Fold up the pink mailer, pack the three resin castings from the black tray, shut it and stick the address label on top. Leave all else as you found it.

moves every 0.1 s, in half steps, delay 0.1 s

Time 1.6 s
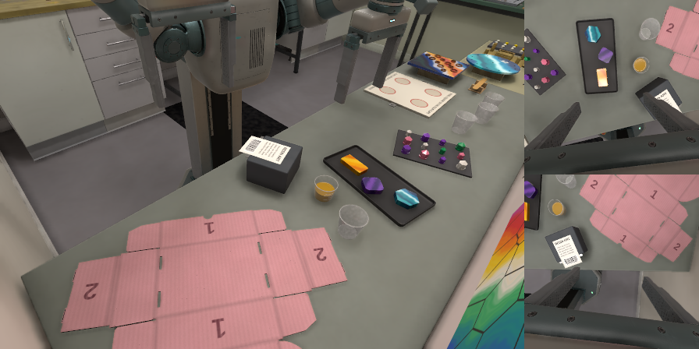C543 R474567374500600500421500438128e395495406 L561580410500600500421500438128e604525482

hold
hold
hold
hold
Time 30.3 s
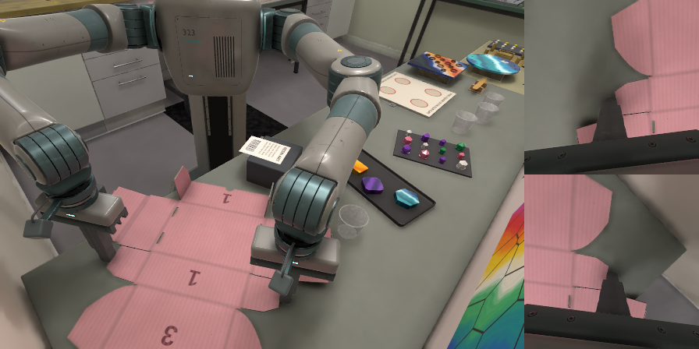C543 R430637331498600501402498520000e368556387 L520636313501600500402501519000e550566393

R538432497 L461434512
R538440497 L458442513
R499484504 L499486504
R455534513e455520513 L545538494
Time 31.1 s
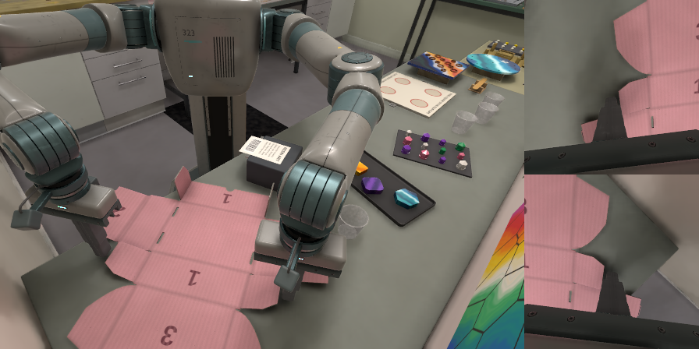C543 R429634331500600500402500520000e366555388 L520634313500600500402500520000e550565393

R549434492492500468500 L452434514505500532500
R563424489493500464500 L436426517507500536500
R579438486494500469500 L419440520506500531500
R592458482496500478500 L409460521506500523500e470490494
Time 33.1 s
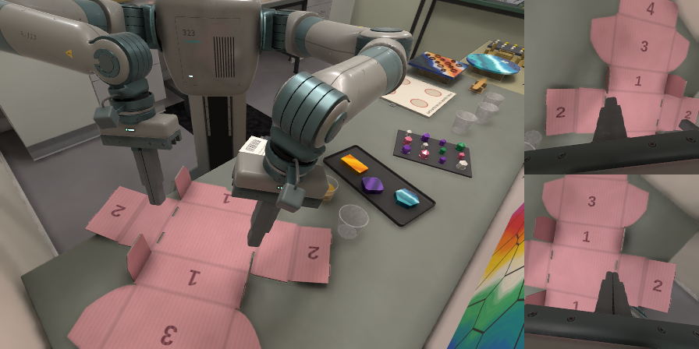C543 R455613351507597477402511519015e370538391 L504610327479598499403479491000e564553400

R518506630482502519500e564448502 L547480570502468497540
R516506624483502518500e574452501 L545482566502470497540
R511504592488502514500 L534486550501478498540
R505502554 L519490529503486499530
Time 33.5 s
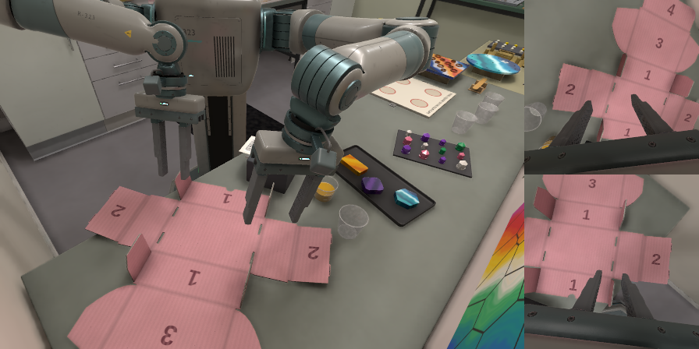C543 R458614371496594467402503519040e378529392 L511606337481598495406480474080e577549407

hold
hold
L499498502500500500500
hold
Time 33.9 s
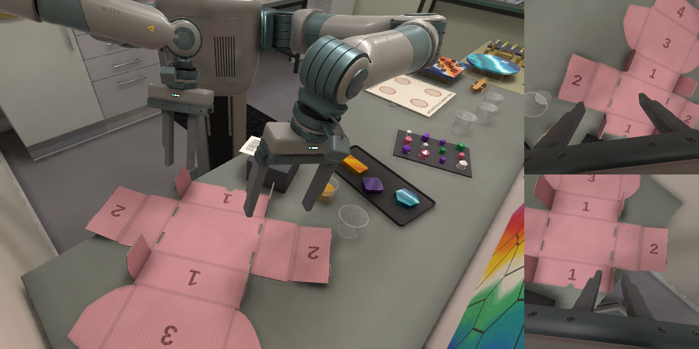C543 R459615377493593465402500520040e383526392 L514606341481598495407481468110e580548410

hold
hold
hold
R499528502485500504500
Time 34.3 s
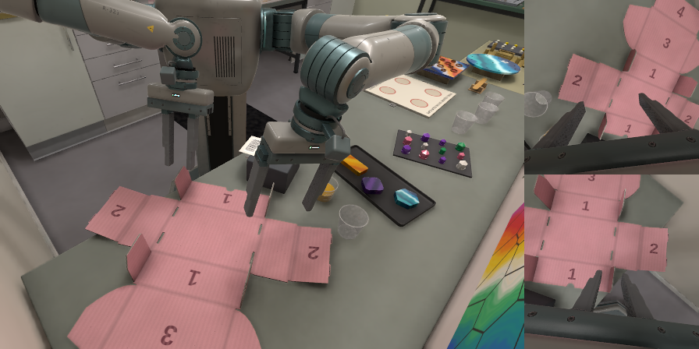C543 R459615378493593465402500520040e383526392 L514606341481598495407480468110e581548410

R499558504469500506500
R501582506457500510500
R501586506454500508500
R501564506465500505500 L499498502
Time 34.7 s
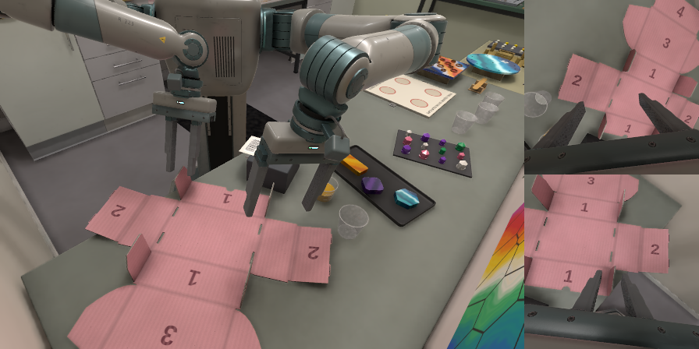C543 R459621378490588454402499520040e390528390 L514606341481598495407480468110e581548410

hold
hold
hold
hold
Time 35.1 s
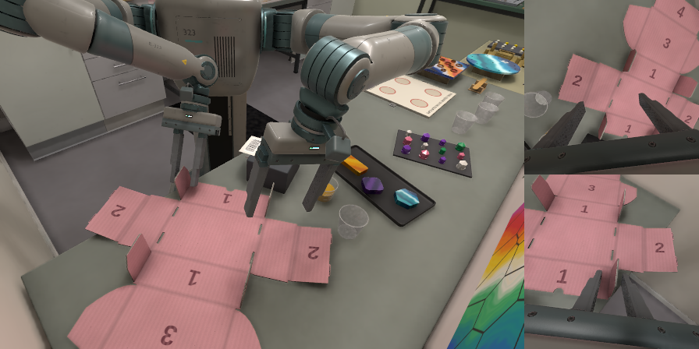C543 R459629378488580442402500520040e400533387 L514606341481598495407480468110e581548410

R499498502500500500460
hold
hold
hold
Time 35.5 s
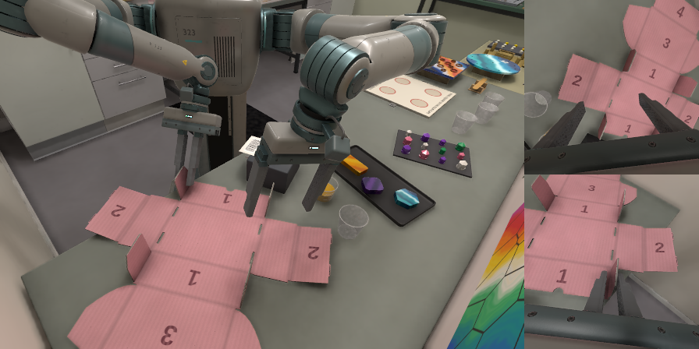C543 R459630378488580441402500520004e400533387 L514606341481598495407480468110e581548410

R499498502503500499500 L498498503500498500500
R498496499514500497500 L495500504502488501500
R498494496531500494500 L492500504503476502500
R497492491543500490500 L489500505504466505500
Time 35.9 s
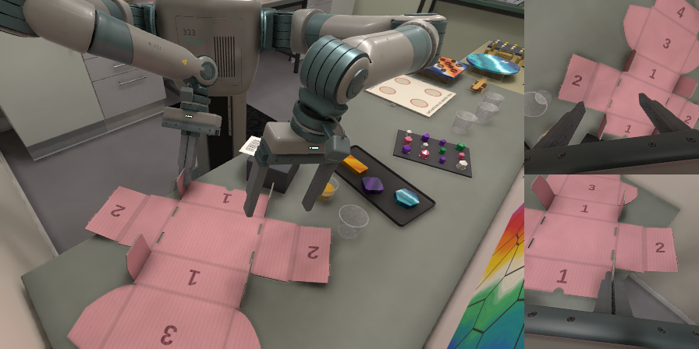C543 R459629378488581443402500520002e399533387 L514606341481598495408480466110e581548410

R495490489549500487500e407510510 L488502504504460505500
R495492487552500487500 L488502504504458505500
R496492485552500487500 L488502504504456505500
R496494485554500488500 L488502504504456505500e499492502
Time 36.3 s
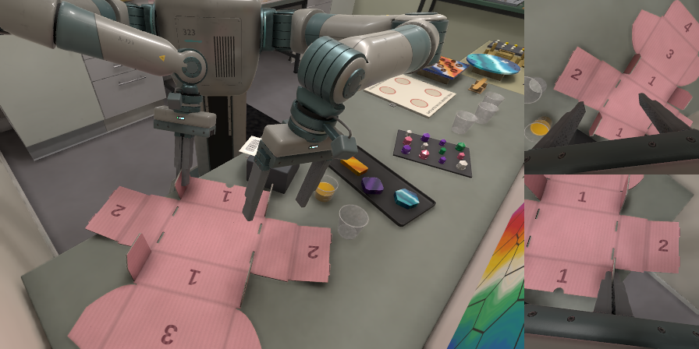C543 R459628376493593464402500520002e386534388 L513606341480598493417479449110e581548410

R495494482553500490500 L489504505504458505500e499490502
R495496482553500490500 L489504505506458506500
R495498482551500489500 L489502505506458506500
R495500482551502489500 L489502505506458506500
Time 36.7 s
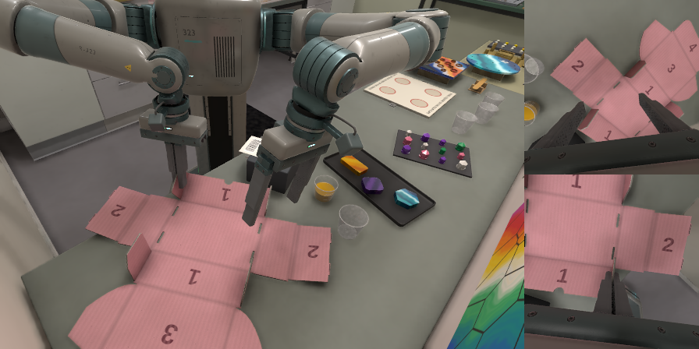C543 R458626374498600492402499519002e378539388 L511607342479597490431478431110e582547411

R495500482552502487500 L488502507504458505500
R495502482553502490500 L488502507505458503500
R495504482553500490500 L489502505504458505500
R494506484553500490500 L488502504504458505500
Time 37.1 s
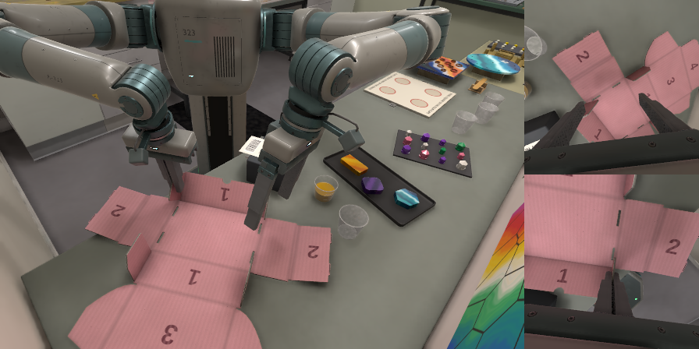C543 R458626371504598520402500520002e375548386 L509608342479597488450479416110e582546412

R496506485553500490500 L489502505506458506500
R496508485553500490500 L489502505506458506500
R497508486550500490500 L489502505506460506500
R497508491537500491500 L492502504503470502500
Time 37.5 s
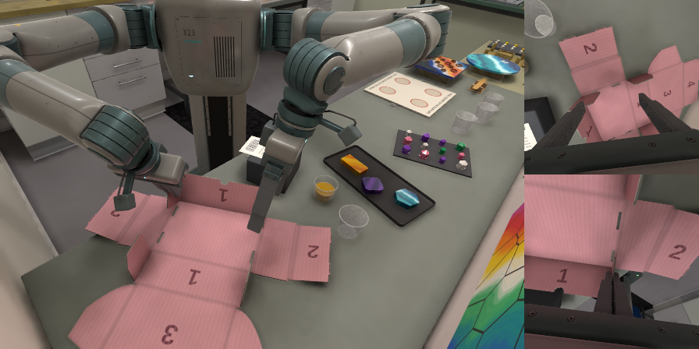C543 R457626368509588547402500520002e380559383 L508608342479597486471480406110e582545412

L495500504502482501500
hold
hold
hold
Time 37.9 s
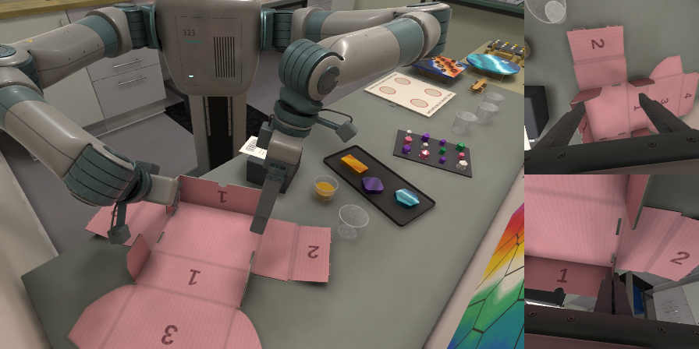C543 R457627366512579560402500520002e384565381 L507609343480597485484481403110e582544412

hold
L499516502
L499534502
L499544502e500522493
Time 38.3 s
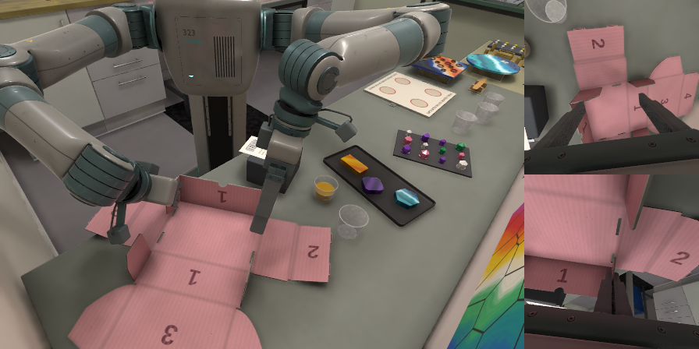C543 R457627366513579560402500520002e384565381 L507609343480597484484481403110e582544412

L501542503e498520492
L501528503e497514493
R499504504500500500528 Le498508496
hold
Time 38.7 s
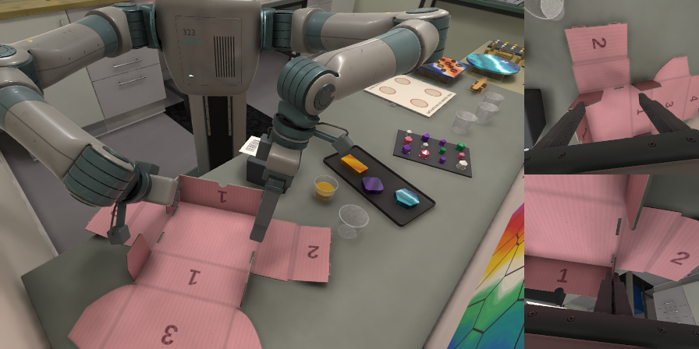C543 R457627366513579560402500520004e384565381 L507615343480597485484481403110e583547412

hold
hold
R499498494499500502500
R492500466492500502500e522488496
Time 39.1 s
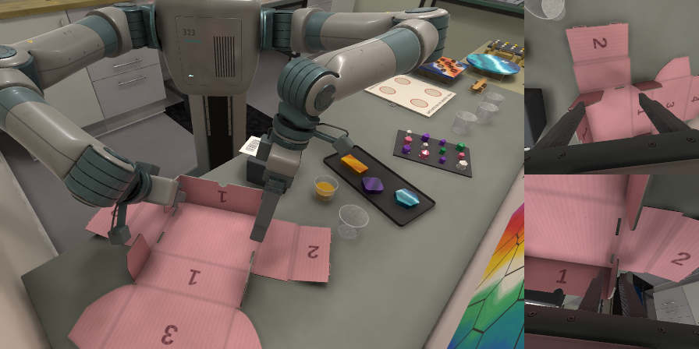C543 R457628366513579561402500520030e384566381 L507615343480597486484482403110e582547411

R485502429485500504500
R479504399479500505500
R476504385477500506500
R474504381475500505500
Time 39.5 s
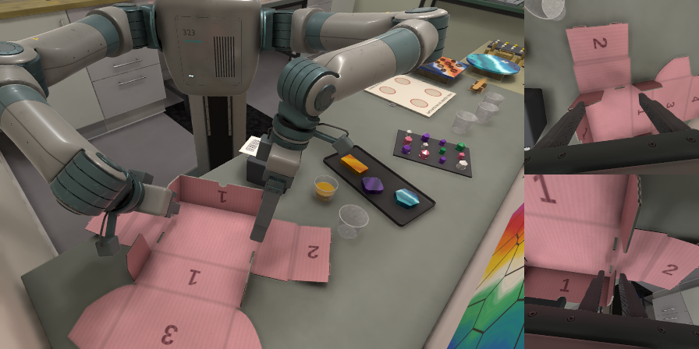C543 R455628356511583555402500520030e388564381 L507615343480597486484482403110e582547411

R473504378475500505500
R473506378474500507500
R474506384474500507500
R481504417
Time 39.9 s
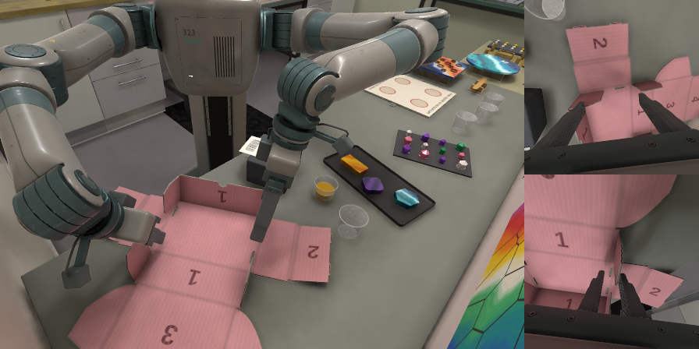C543 R451629337509589544402500520030e398564380 L507615343480597486484482403110e582547411

R488502453
hold
hold
R497500501497498501500
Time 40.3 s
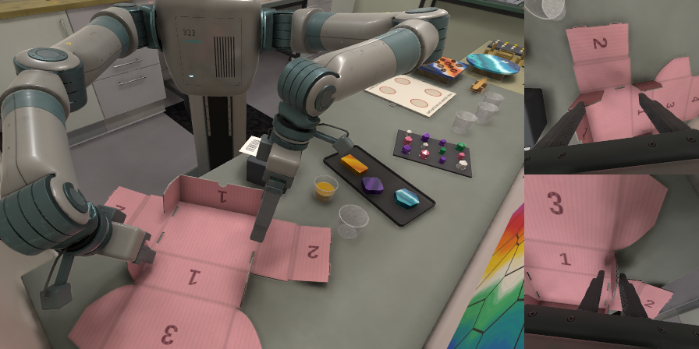C543 R449629328508592539402500520030e407565380 L507615343480597486484482403110e582547411

R498500503497500501470
hold
R498498503500500500500
hold
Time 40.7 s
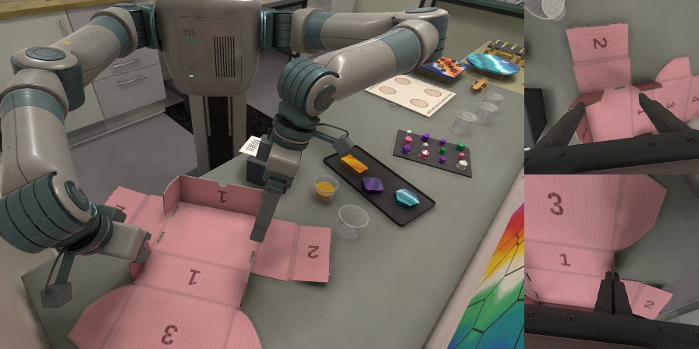C543 R449630328507592537402500520002e406565380 L507615343480597486484482403110e582547411

R499498502497500501500
R499498504489500502500e472476503
R500496507478500504500
R499494509467500507500
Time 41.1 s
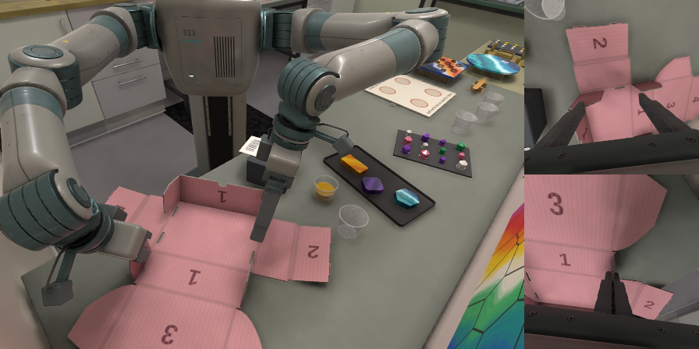C543 R449629328507593535402500520002e405564380 L507615343480597486484482403110e582547411

R499492512458500508500
R500492514453500509500 L497508501
R500490517450500510500
R501490520447500510500
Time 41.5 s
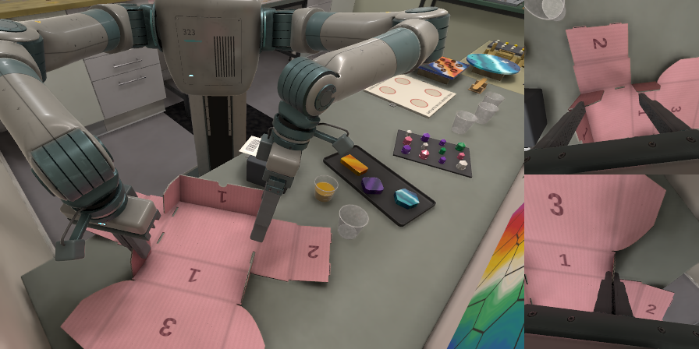C543 R450628330502599511402500520002e388552382 L507615343480597486484482403110e582547411

R503492521447500510500
R503492521447498510500
R503494521448498509500
R503494521448498509500
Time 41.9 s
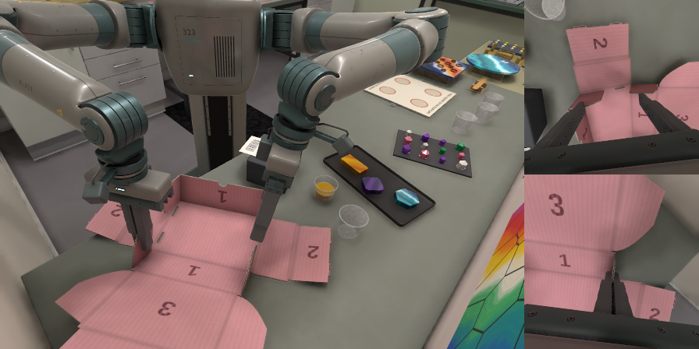C543 R450627332496599486402499521002e381545385 L507615343480597486484482403110e582547411

R504496519448498509500
R505498521449498511500
R505498521449498511500
R503500521452500511500e532480500
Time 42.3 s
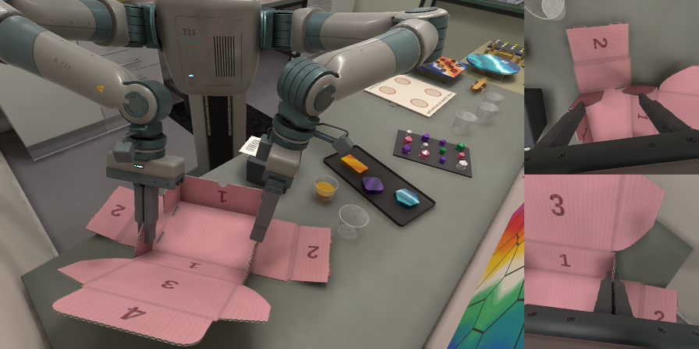C543 R450626335492590458402500520002e379539388 L507615343480597486484482403110e582547411

R503502521452500511500
R504504519452500511500
R504506519450498510500
R505506518456498509500
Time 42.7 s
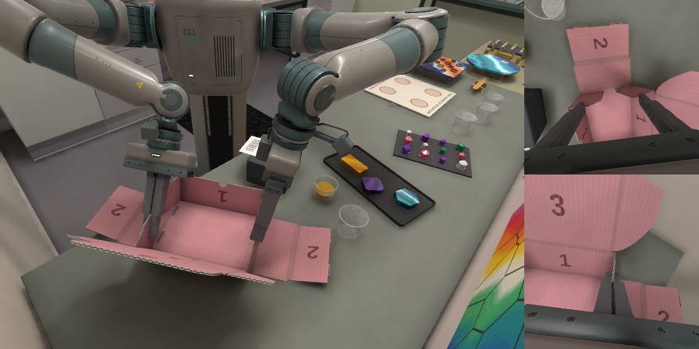C543 R451627338486575435402500521002e384536388 L507615343480597486484482403110e582547411

R504504512469498506500
hold
hold
hold
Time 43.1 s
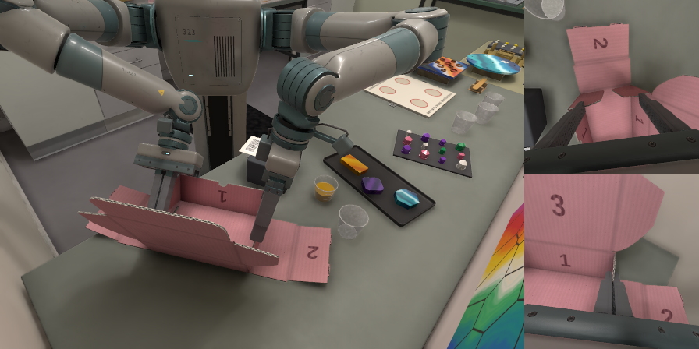C543 R451627340484562423402500520002e390539386 L507615343480597486484482403110e582547411

hold
L497516501508502498500
L496524499517504497500
L495532497526506493500
L494534498528506495500
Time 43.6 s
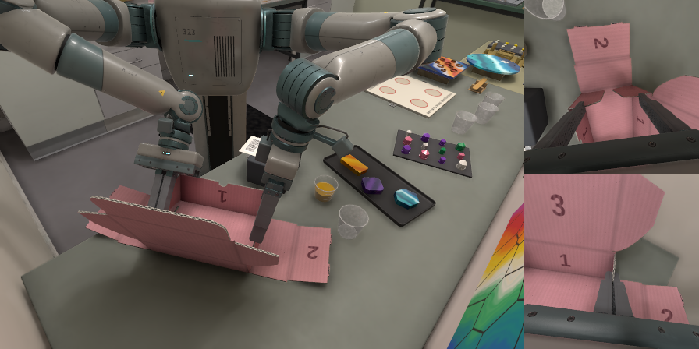C543 R451627340484562423402500520002e391539386 L507616343480598490483486402110e580547410

L496532499521506495500
R502500501502500501528
hold
hold
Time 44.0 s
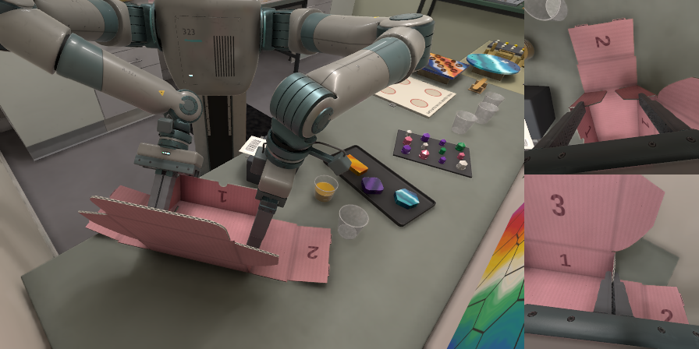C543 R451627340485562423402500520002e391539386 L506617343483598502480499402110e573549405

R501500498500500500500 L499522502
R500496500501500498500
R501478510512500496500e485474512
R502456523523500494500
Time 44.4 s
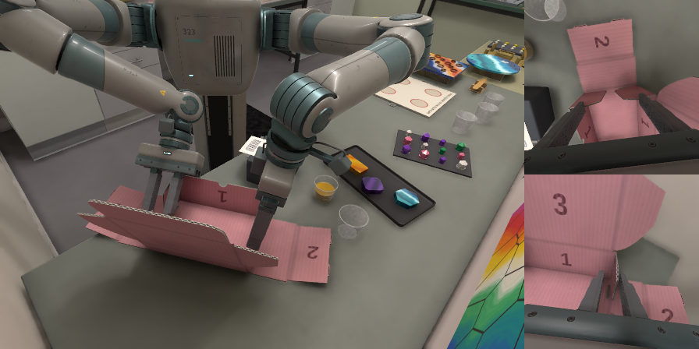C543 R451627340484562423402500520030e391539386 L506617342483598502479498402110e573549405

R503438531533500493500
R504430537536500493500
R504428537539500492500
R498430539540500491500
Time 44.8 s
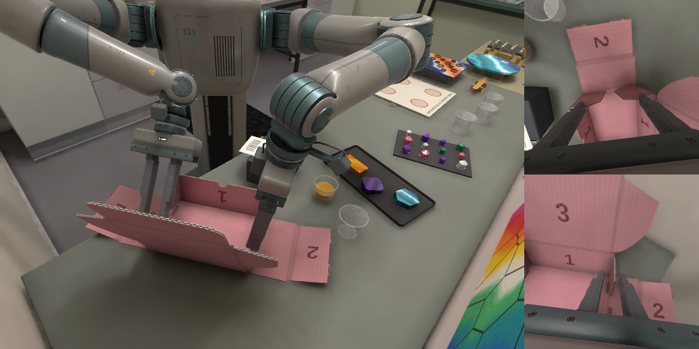C543 R452620344486573433402500520030e386531389 L506617342483598502479498402110e573549405

R462446542542500487500e417472538 L498524506
R423468547543498483500 L497526505
R388494548544498481500 L494528506
R374516548543498479470 L491530506504500498483
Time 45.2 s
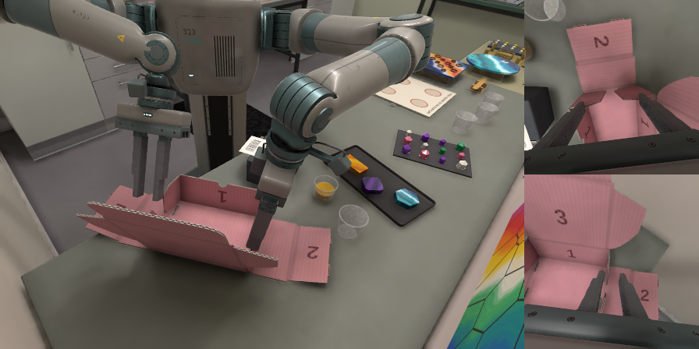C543 R448611350491586450402501520030e374526395 L506617342482598502479498402110e573549405

R374538543543496479500 L491532506
R377554540545496480500e357572555 L494534506504500498467
R383568537545496480500e375576553
R390578534544498481500 L498524503503500499483
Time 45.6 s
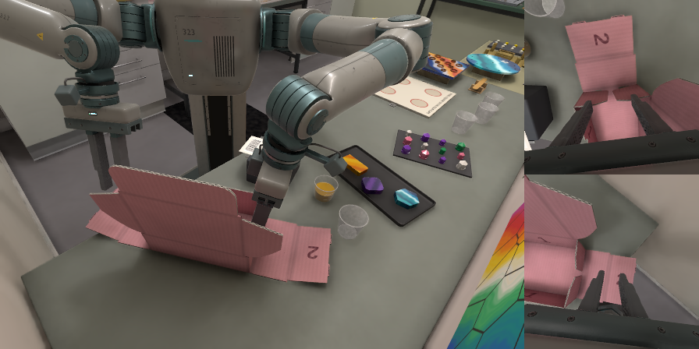C543 R428615357502596472402508519030e348534403 L505619343483598502479498402075e573550405

R413596528538498482500
R438606521529498486500
R465586513518498491500 L498516499
R484552506509500497500
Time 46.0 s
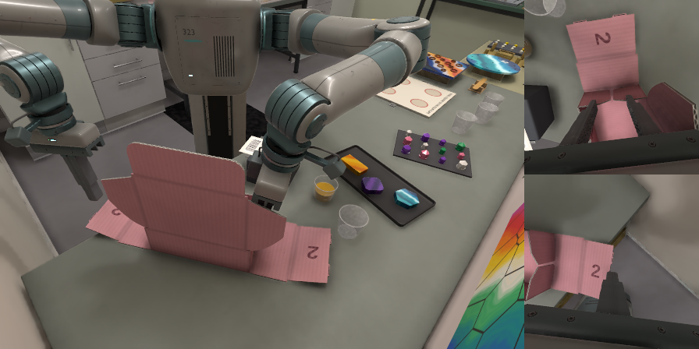C543 R413628362512599493403513520000e334547409 L505620343483599504479500402059e573550405

hold
R501504503
hold
hold
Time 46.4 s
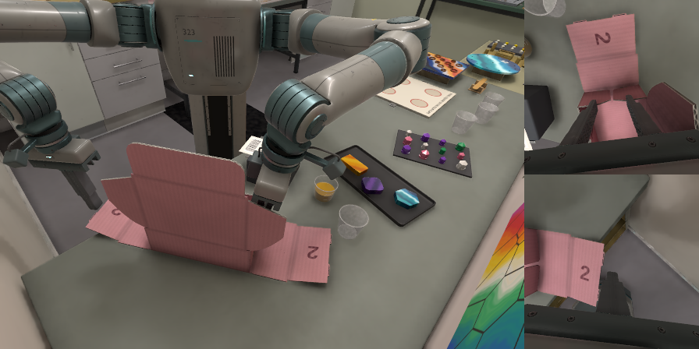C543 R411635362514599497403514521000e332551410 L505620343483599504479500402059e572550404

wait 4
R501500498
hold
hold
hold
R517512500
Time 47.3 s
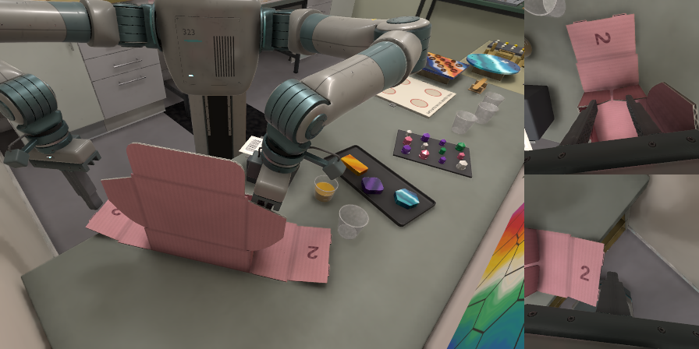C543 R411635362513599497403514521000e332551409 L505620343483599504479500402059e572550404

R531516497499500497500
R531494497497500483500
R525458495494500469500e464508531
R529426493490500457500
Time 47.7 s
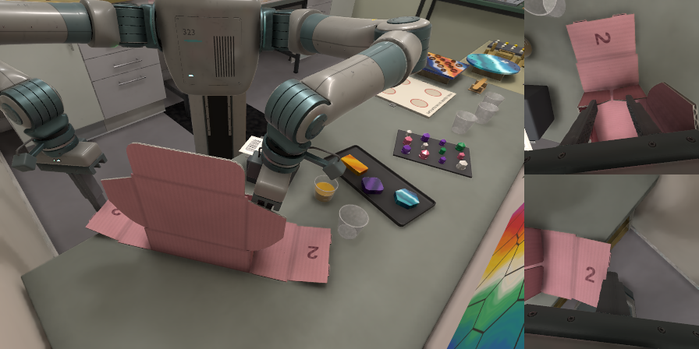C543 R415636362517599497404517520000e334552408 L505620343483598504479500402059e572550404

R546418490488500453500
R558460486481504456500
R561504485472508462500
R544498489465514477500 L498516499500500500500
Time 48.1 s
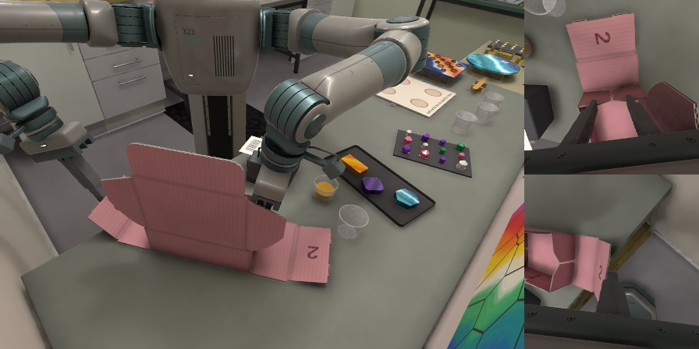C543 R421626360539591489411541519000e326554415 L505620343483599503479500402059e572550404

R526464493461518490520
R521438495458522501500
R529436493457524507540e512464496
R555444486456526509530e546462461
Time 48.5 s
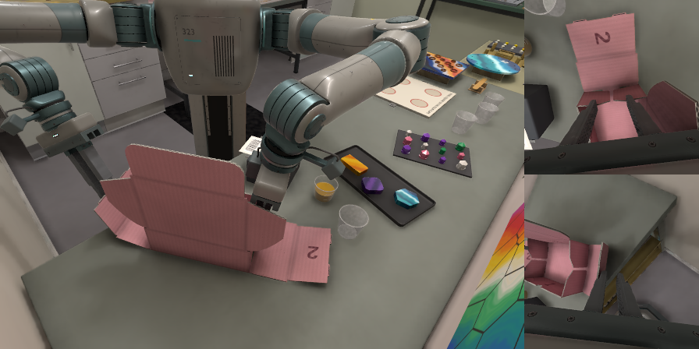C543 R426622359542584467415549518034e322555419 L504619343483599504479500402060e572550404

R582446478456526509540e580458428
R604462474456526509500e614470398
R614478471456524509500e639484384
R603494475456524509500
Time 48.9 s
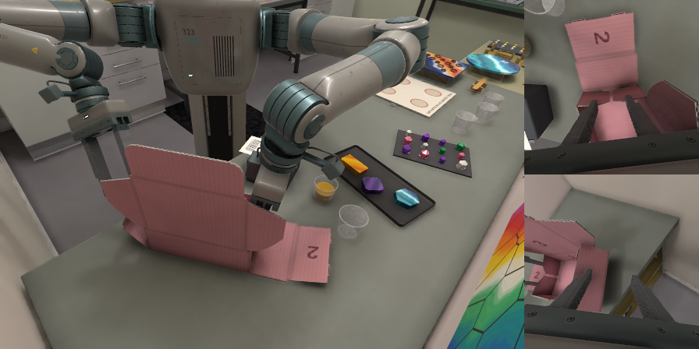C543 R437615356531576443415549519080e331549411 L504620343483599503479500402057e572550404

R587500479458524508500
R573504484468518505500
R562508486481510504490
R544520491493504507500e576508462
